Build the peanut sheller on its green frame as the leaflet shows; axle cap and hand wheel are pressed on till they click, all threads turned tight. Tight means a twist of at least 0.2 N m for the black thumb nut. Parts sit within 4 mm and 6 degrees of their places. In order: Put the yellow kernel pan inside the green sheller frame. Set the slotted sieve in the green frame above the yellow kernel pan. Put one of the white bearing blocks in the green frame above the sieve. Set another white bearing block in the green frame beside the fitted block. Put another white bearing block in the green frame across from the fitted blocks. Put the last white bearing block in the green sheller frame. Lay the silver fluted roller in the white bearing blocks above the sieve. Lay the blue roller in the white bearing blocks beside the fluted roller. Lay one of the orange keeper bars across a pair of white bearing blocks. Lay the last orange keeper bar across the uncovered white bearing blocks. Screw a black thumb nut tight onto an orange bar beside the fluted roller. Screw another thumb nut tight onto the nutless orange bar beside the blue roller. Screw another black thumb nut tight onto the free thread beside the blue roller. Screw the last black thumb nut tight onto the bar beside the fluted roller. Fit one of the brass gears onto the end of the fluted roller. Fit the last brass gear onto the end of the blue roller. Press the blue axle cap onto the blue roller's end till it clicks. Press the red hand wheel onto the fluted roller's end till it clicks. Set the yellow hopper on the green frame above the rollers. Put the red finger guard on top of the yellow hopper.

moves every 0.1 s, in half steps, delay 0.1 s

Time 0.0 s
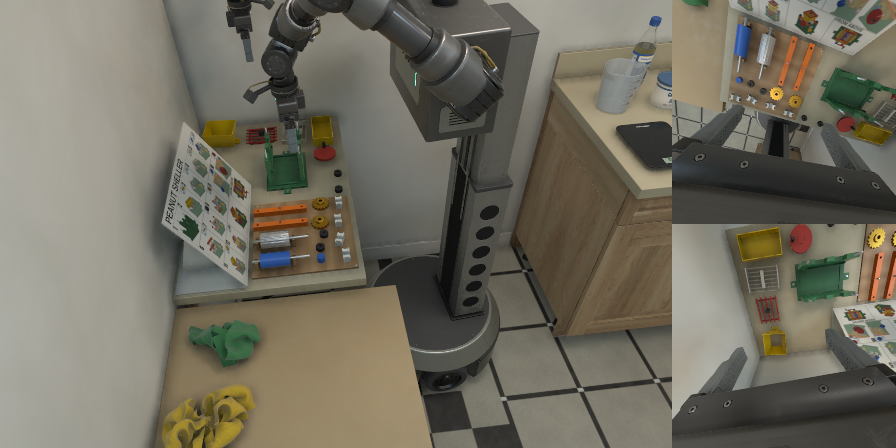C544 R423675622500600500517500401110e465600579 L459687524500600500483500598110e493576486

hold
B500500502
B500500506
B500500513
B500500521
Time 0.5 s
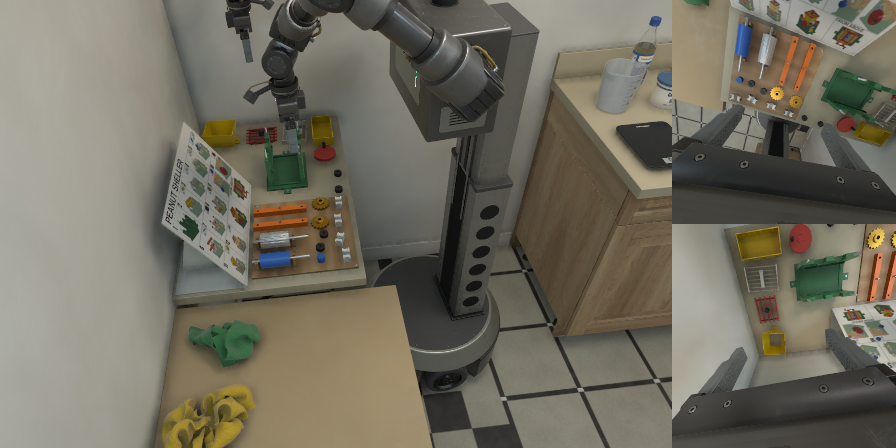C544 R422675621500600500518500402110e465600578 L459687523500600500482500598110e493576486

L501500497 B500500527
R500498496 B500500533
L501500497 B500500540
B500500546
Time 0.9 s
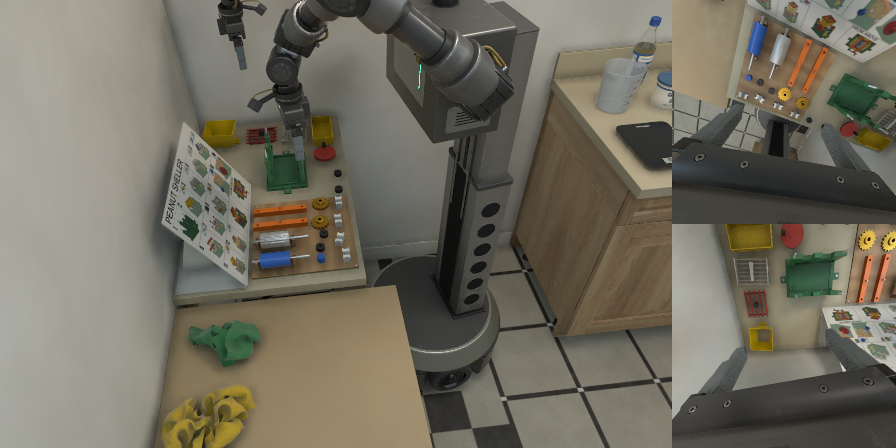C544 R418675608500600500526500404110e463600570 L463687514500600500473500596110e499576481

R501500497 B500500551
B500500556
B500500562
L503500498 B500500567
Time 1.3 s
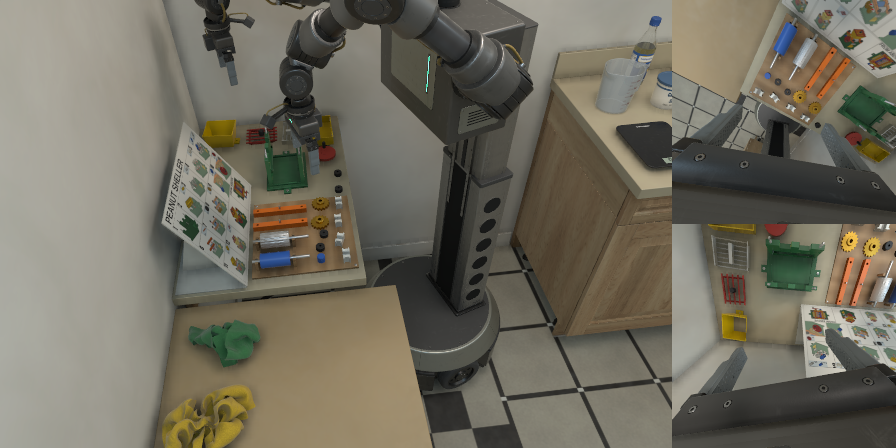C544 R412675585500600500541500409110e463600555 L471687499500600500459500591110e511576471

B500500571
R502498499 L502498499 B500500576
B500500579
B500500581
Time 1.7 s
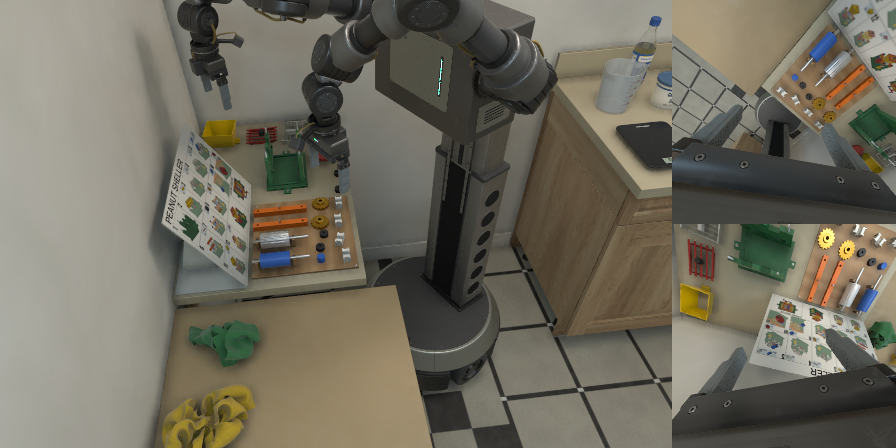C544 R410675551500600500559500419110e466600534 L486687479500600500441500581110e530576461

R502500499 B500500584
B500500584
B500500589
L503500501 B500500589
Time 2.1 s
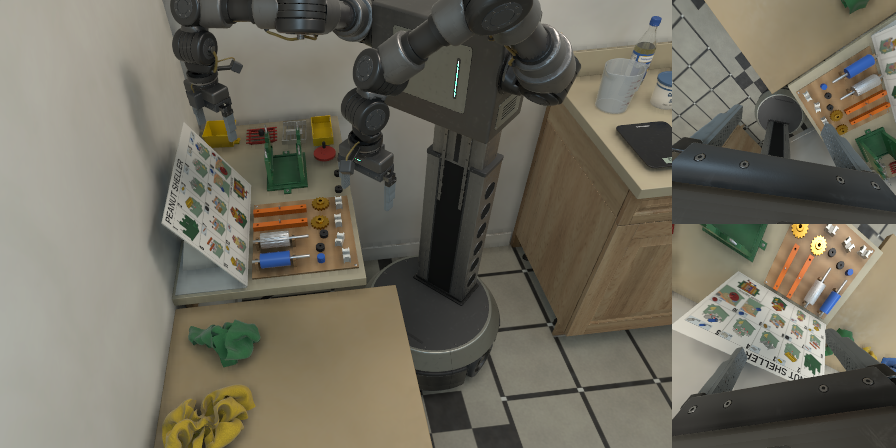C544 R417675513500600500577500436110e475600510 L507687462500600500423500564110e554576455

B500500590
B500500588
B500500588
B500500588
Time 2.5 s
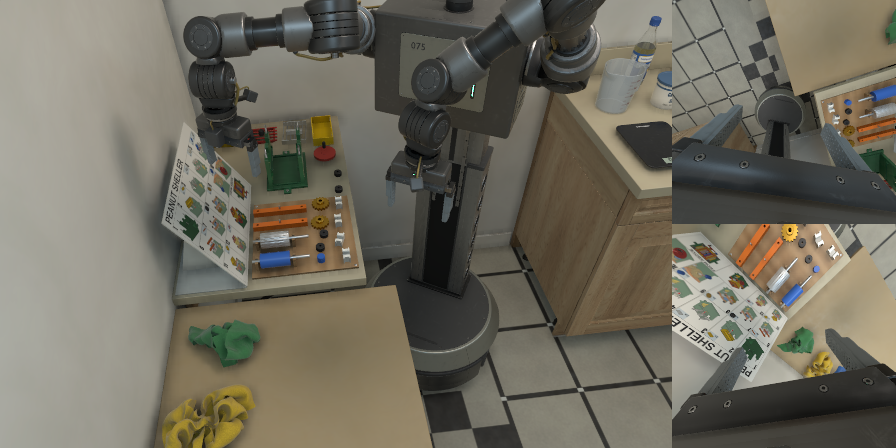C544 R433675476500600500591500458110e491600488 L535687450500600500409500542110e581576455

B500500585
B500500584
B500500582
B500500579
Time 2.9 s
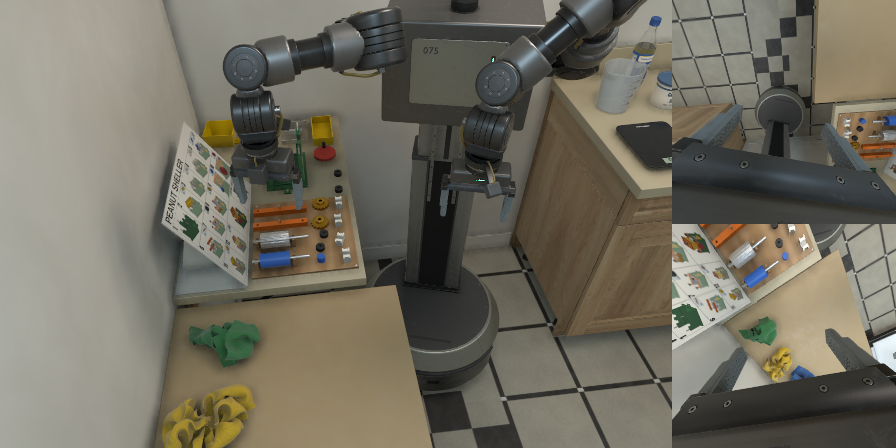C544 R454675449500600500598500478110e511600471 L559687445500600500402500522110e607576462

B500500575
B500500570
B500500565
B500500560
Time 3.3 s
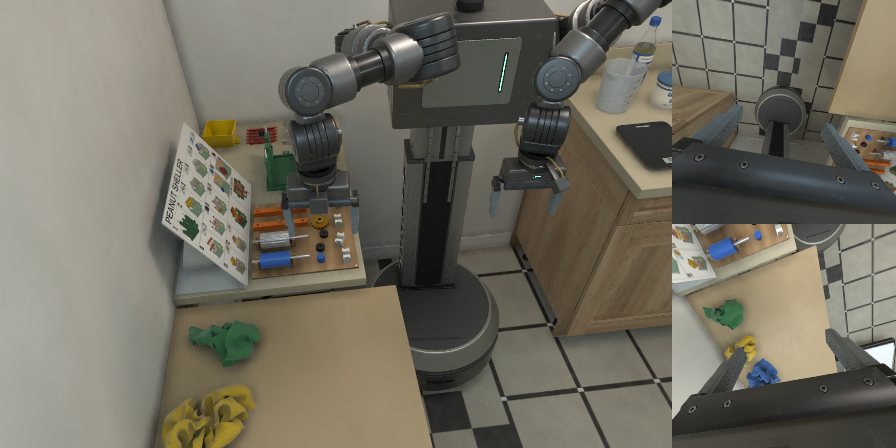C544 R482675427500600500600500500110e531600461 L584687446500600500400500500110e627576472

R497500502 B500500557
B500500549
L497500499 B500500544
B500500539
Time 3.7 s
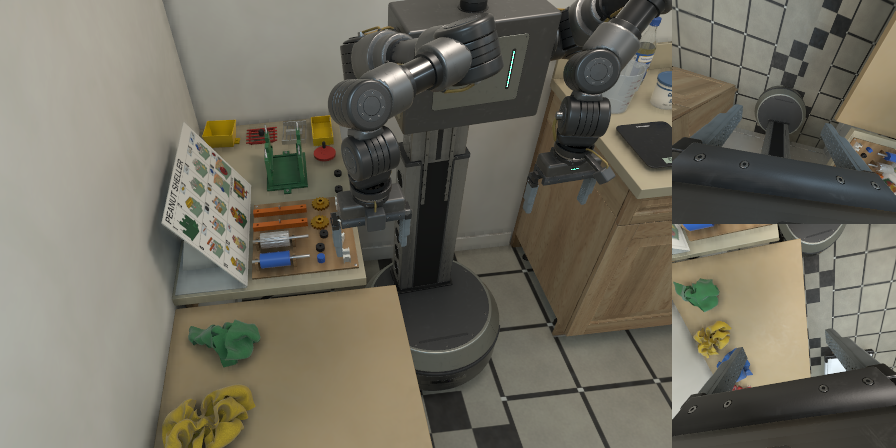C544 R507675414500600500598500518110e548600456 L604687451500600500402500482110e640576483

B500500532
R496500500 B500500525
B500500519
B500500512
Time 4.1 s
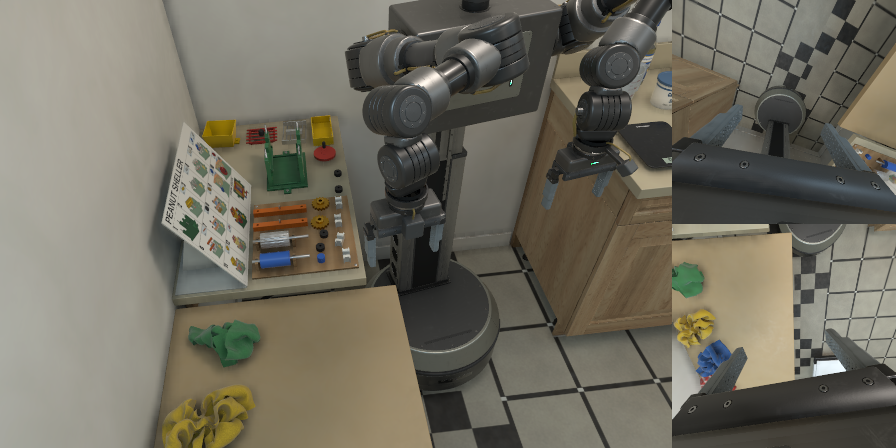C544 R519675409500600500596500526110e558600455 L613687454500600500404500473110e647576490

R498500501 L497498499
B505500501
B515500500
B527500500
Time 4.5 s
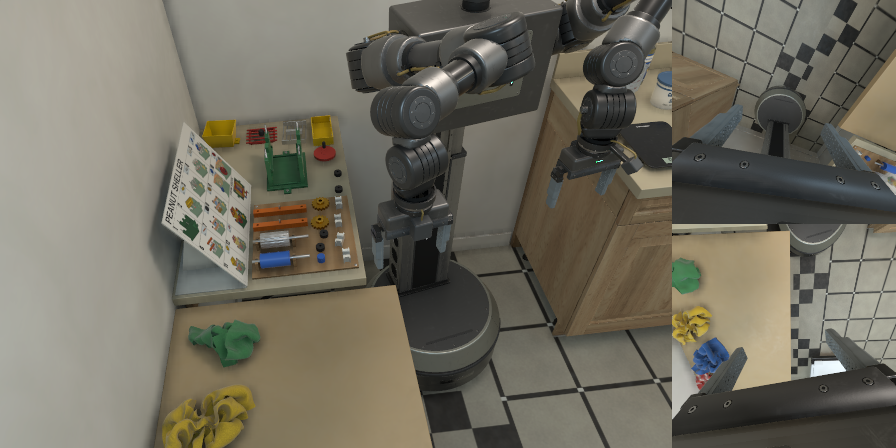C544 R522675408500600500596500528110e560600454 L615686454500600500404500472110e649576492

B538500499
B547500499
B554500500
R499500498 B561500500
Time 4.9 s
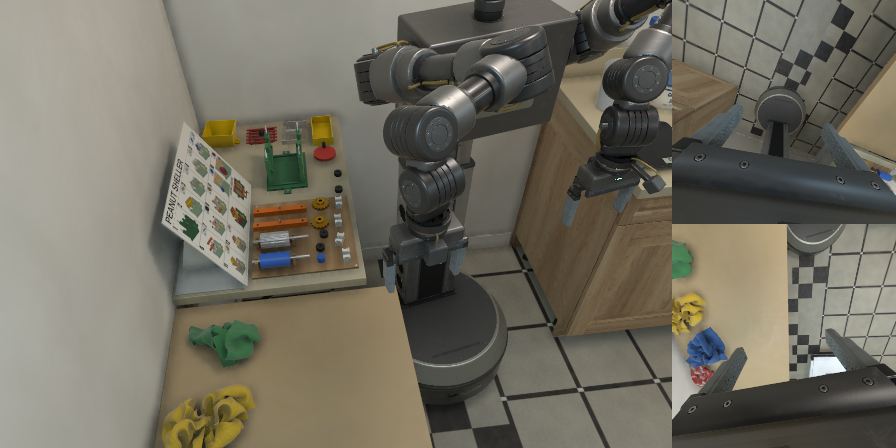C544 R526675391500600500596500528110e564600440 L620687438500600500404500472110e653576478

B564500500
B567500500
B567500500
B564500500
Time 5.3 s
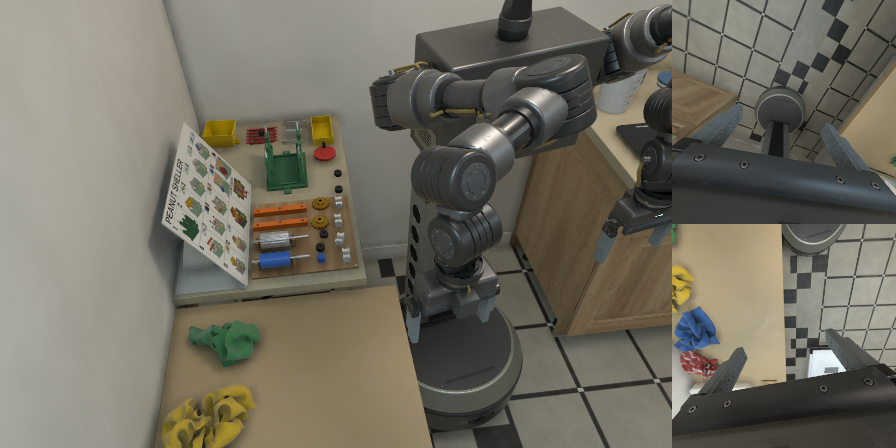C544 R532675369500600500596500528110e571600415 L626687416500600500404500472110e660576453

B558500500
B551500500
B542500500
B532500500
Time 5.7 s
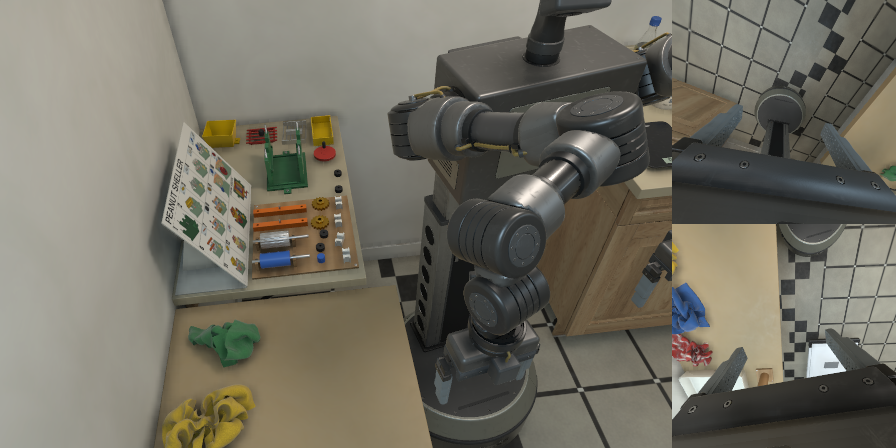C544 R540675344500600501596500528110e578600391 L633687390500600501404500472110e667576429

B521500500
hold
B502500497
B499500492
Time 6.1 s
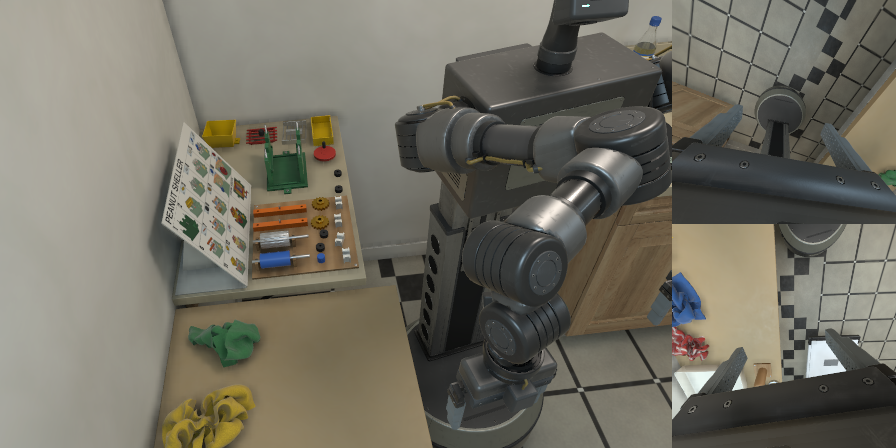C544 R543675335500600501596500528110e581600382 L636687381500600501404500472110e670576420

L497498507 B500500485
B500500478
B500500471
R498504497 B500500464
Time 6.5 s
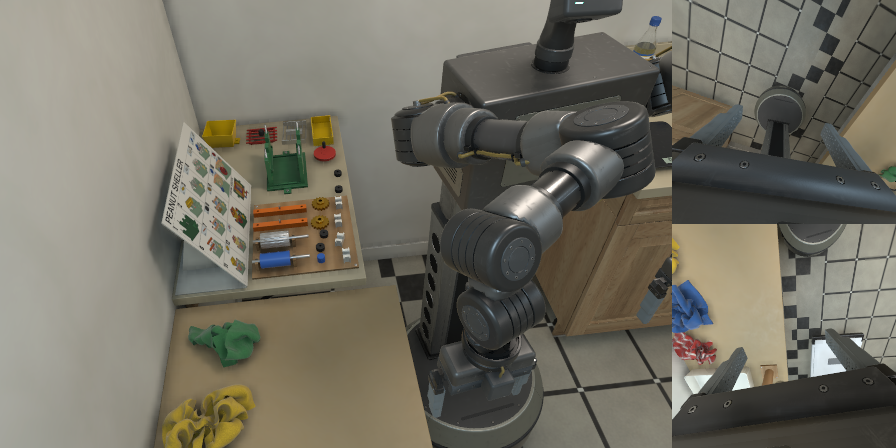C544 R537674338500600500597500524110e577600382 L632687381500600500403500475110e667576417

R497500502 B500500459
R496498505 B500500453
L497498502 B500500447
B500500441
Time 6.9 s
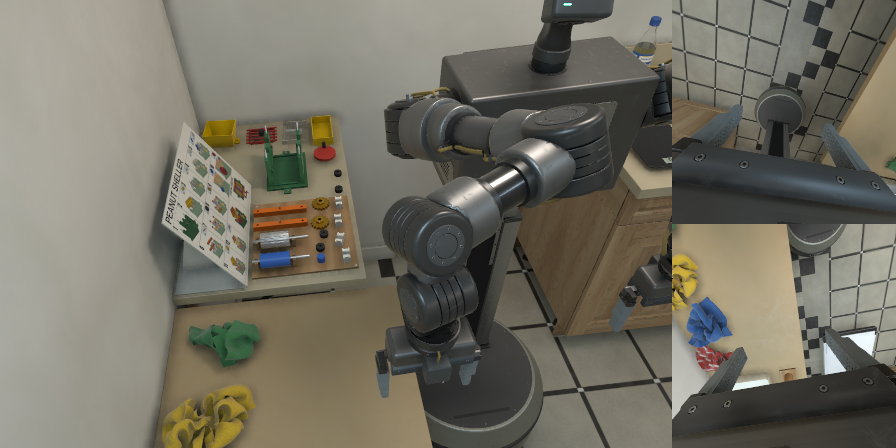C544 R517675346500600500599500511110e565600384 L617687376500600500401500489110e659576408

B500500438
B500500432
R498500501 B500500429
R498498504 B500500425
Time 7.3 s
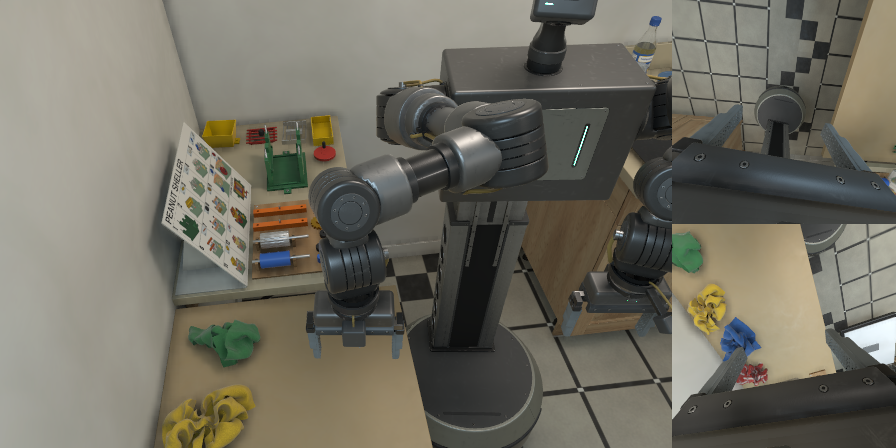C544 R492675362500600500600500492110e547600390 L596687372500600500400500507110e643576397

B500500420
B500500417
B500500415
B500500415
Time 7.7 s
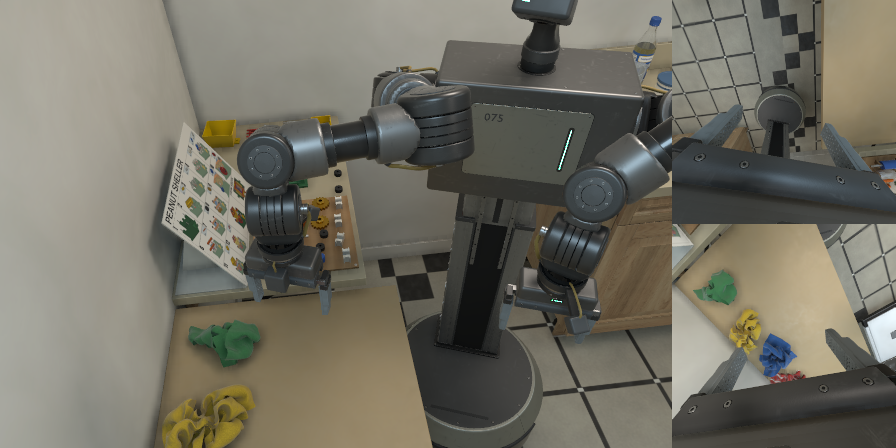C544 R466675388500600500595500470110e526600402 L569687374500600500405500530110e621576387

B500500411
B500500411
L499498503 B500500411
B500500411
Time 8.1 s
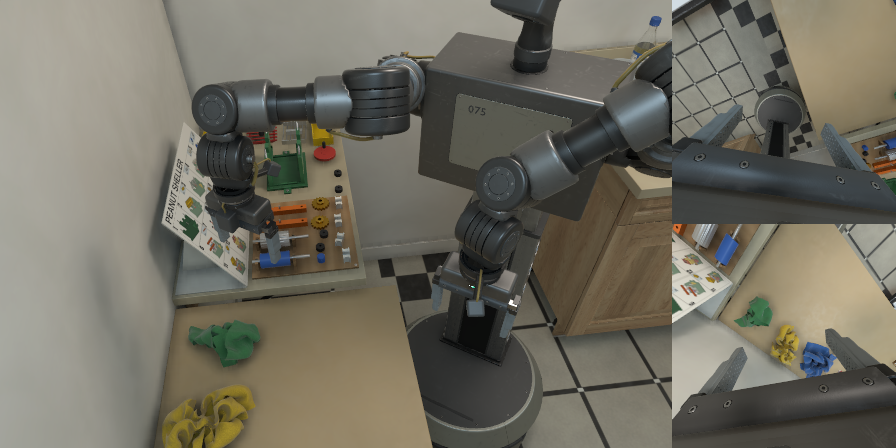C544 R445675422500600500585500447110e507600420 L542687382500600500415500553110e596576382

R501500502 B500500411
B500500413
B500500414
B500500416
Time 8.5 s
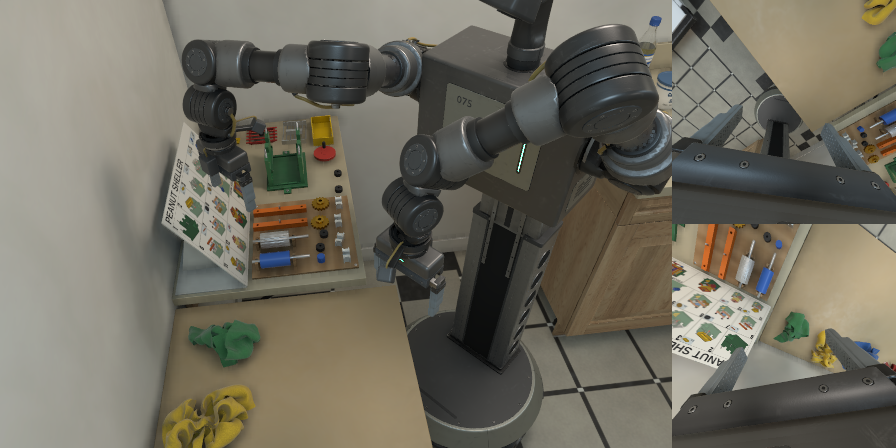C544 R433675461500600500568500427110e493600444 L516687398500600500431500573110e569576384

B500500418
B500500421
L502500499 B500500425
B500500431
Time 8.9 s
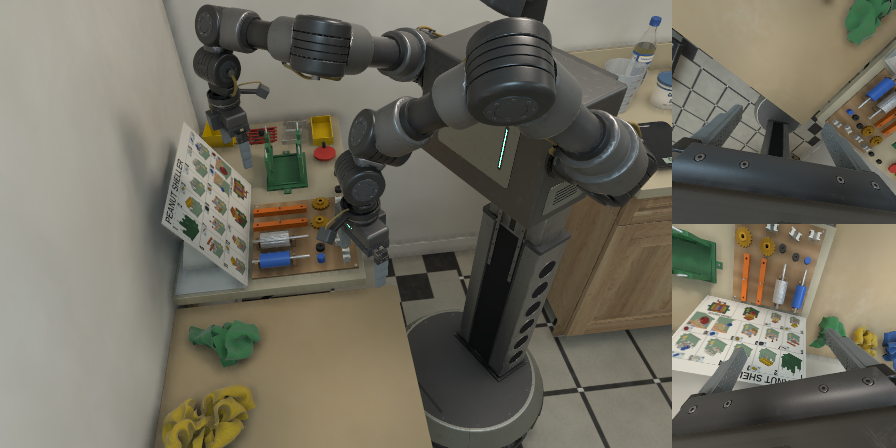C544 R431675498500600500550500413110e486600468 L498687417500600500450500587110e545576392

B500500434
R501498497 B500500439
B500500443
B500500449
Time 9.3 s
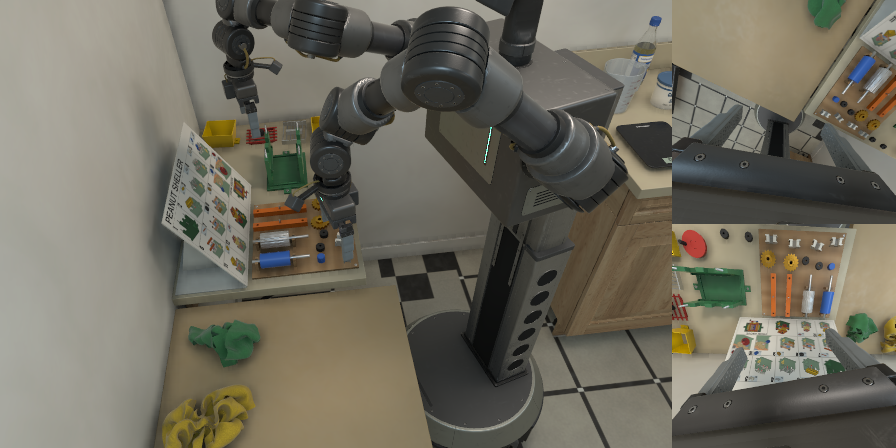C544 R435675524500600500534500406110e484600488 L488687433500600500465500594110e528576402

L502500499 B500500455
B500500461
R501500497 B500500468
B500500474
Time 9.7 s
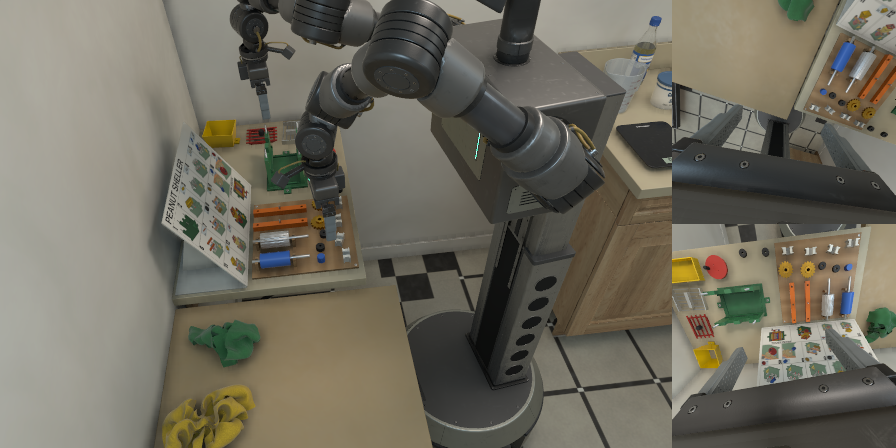C544 R442675546500600500520500402110e485600502 L481687449500600500480500598110e517576411

B500500480
R501498497 L501500497 B500500487
R500498496 B500500493
hold
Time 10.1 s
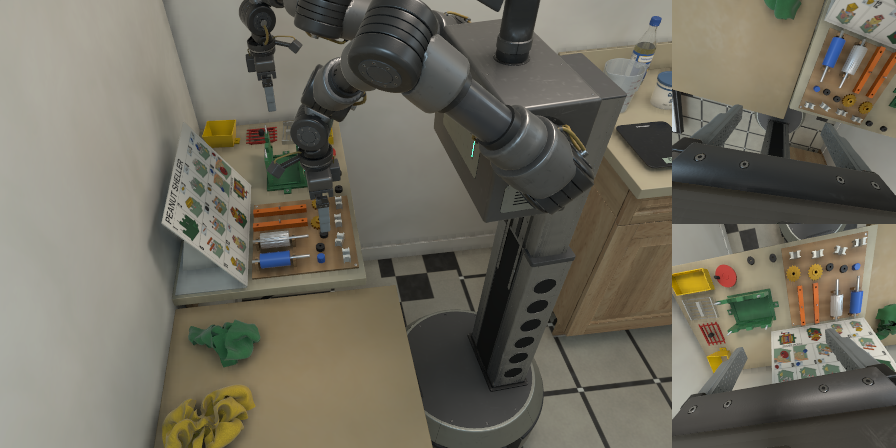C544 R445675553500600500515500401110e486600508 L479687454500600500485500599110e512576416

hold
hold
hold
hold
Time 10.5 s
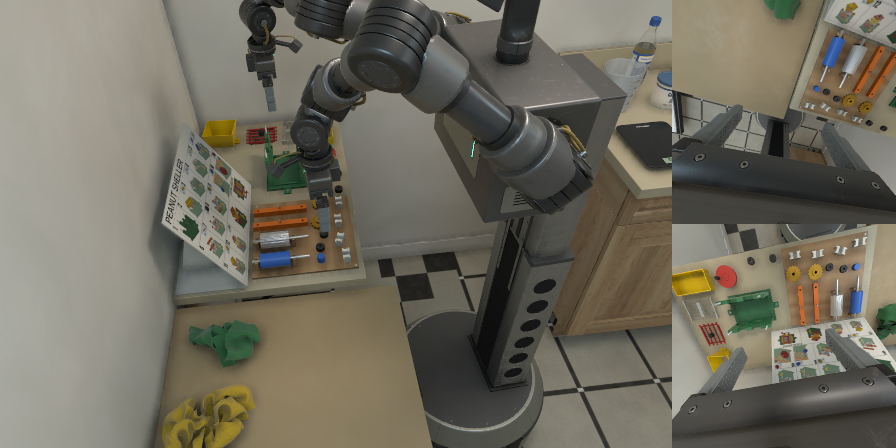C544 R446675553500600500515500401110e486600509 L479687454500600500485500599110e512576416

L509500476500490500500
L519500449500478500500e500508433
L530500417500464500500e500522386
L537500394500456500500e509532362
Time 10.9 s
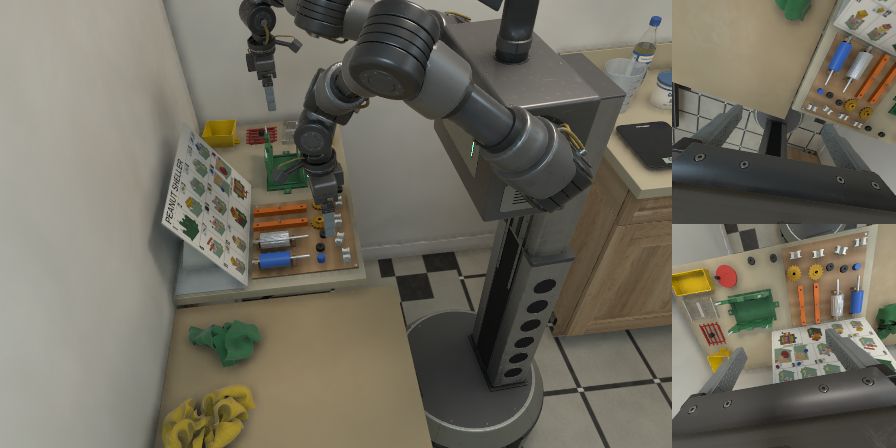C544 R445675554500600500515500401110e486600509 L481687450500600500478500598110e512576410

L541500378500450500500e522538350
L544500374500448500500e538536356
L545500376500446500500e550540361
L546500377499446498500e560546367
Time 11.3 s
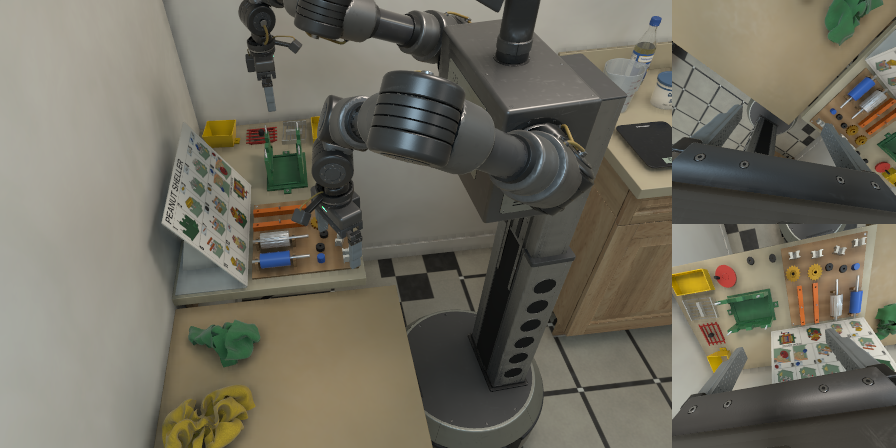C544 R445675553500600500515500401110e486600509 L490687424500600501443499582110e516583382

L544500383499448498500e568546380
L543500384499450498500
L535500398498456501500
L529500415498464501500
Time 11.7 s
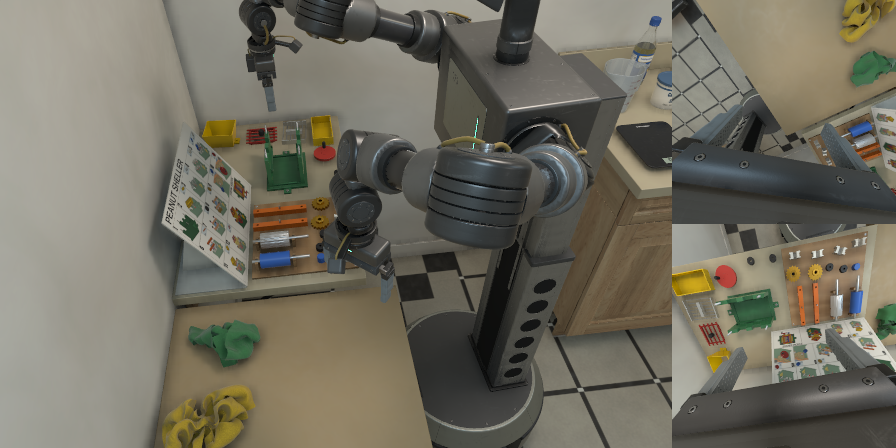C544 R445675553500600500515500401110e486600509 L498687400500600501418500557110e530592356

L523498437499472498500
L517498455499480498500
L507498477
L502500492498496501500
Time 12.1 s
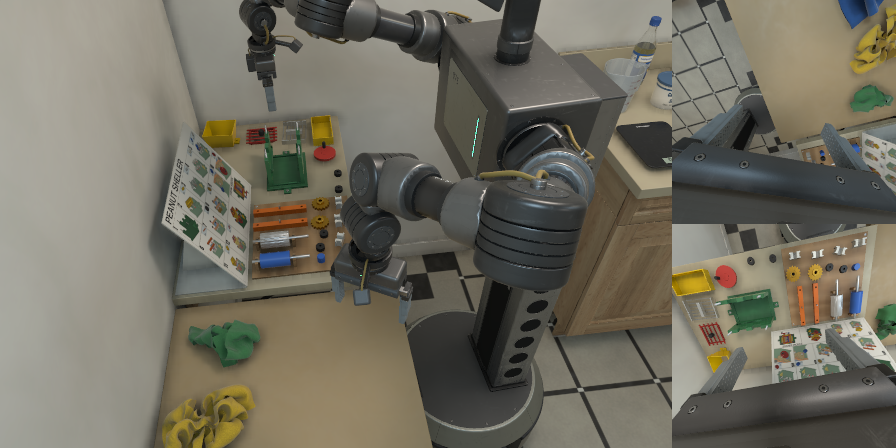C544 R446675553500600500515500401110e486600509 L503687388500600501409500541110e542597346

hold
hold
hold
hold
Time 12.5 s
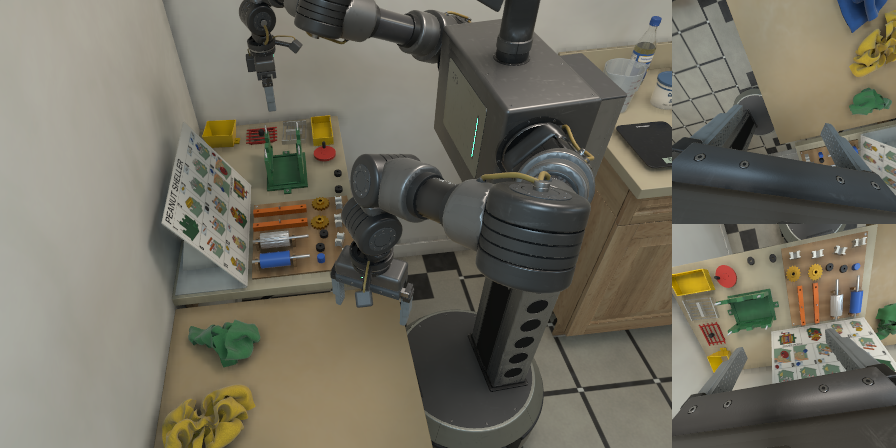C544 R445675553500600500515500401110e486600508 L503687388500600500409500540110e543597345

hold
R501500502
R501502506502502499500
R501502513503504501500
R500504519504508500500
R499506526506510499500e490516503
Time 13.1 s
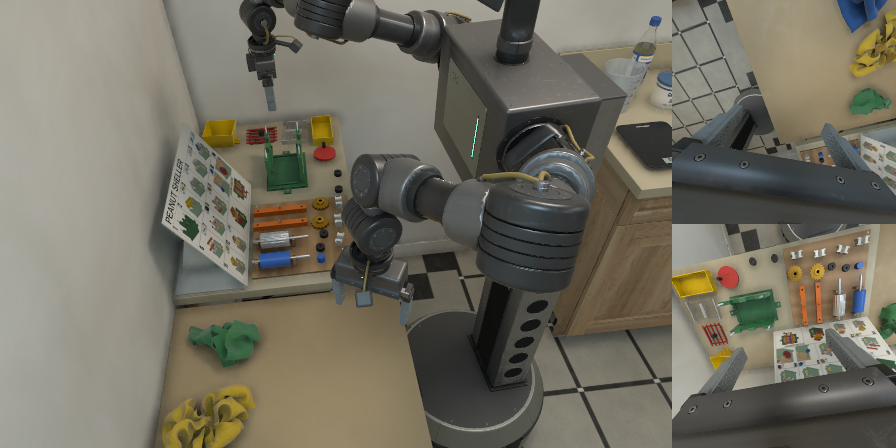C544 R446675555500600501513501401110e486600509 L503687388500600500409500541110e543597345

R501508532509512499500e488522503
R503508540512514500500e488524503
R503508547513518499500e487522505
R504508554515520498500e484530507
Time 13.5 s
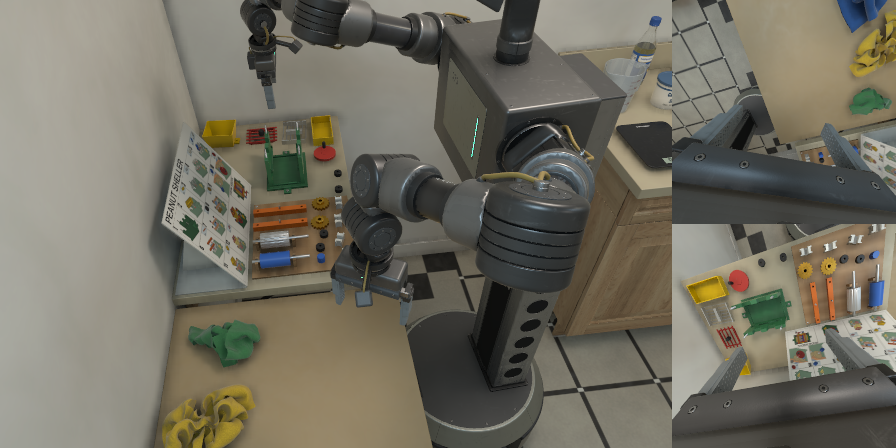C544 R446676560501600507506507400110e484604509 L503687388500600500409500541110e543597345

R505508560516522500500e482534506
R507508563519522500500e482538506
R509504569522524501500e481542507
R511502573524526502500e481546507
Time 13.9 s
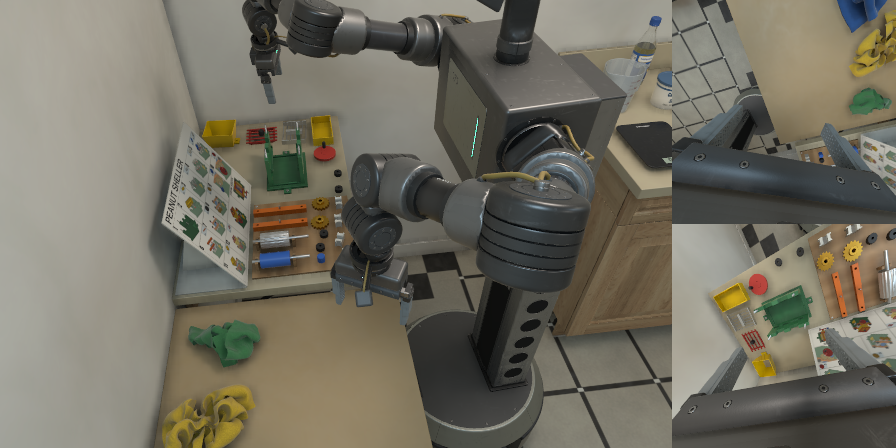C544 R447678572503598517491518402110e481610511 L503687388500600500409500541110e543597345

R511498577526528501500e482548508
R513496581531528500500e481554511
R515492584532528502500e481560511
R516486581535528505500e484564507
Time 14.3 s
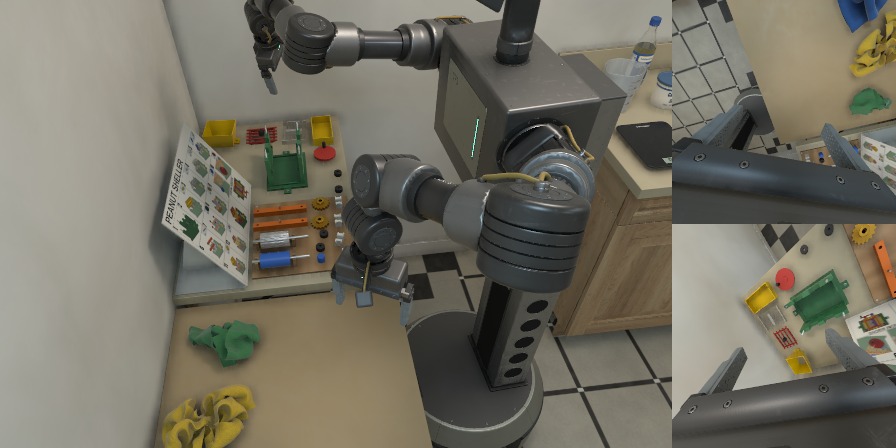C544 R449678589508593537470537412110e477620513 L503687388500600500409500541110e543597345

R517480583538528505500e485570509
R516472579541528506500e487570510
R515466577545526508500e492576514
R512458572547524509500e493578511
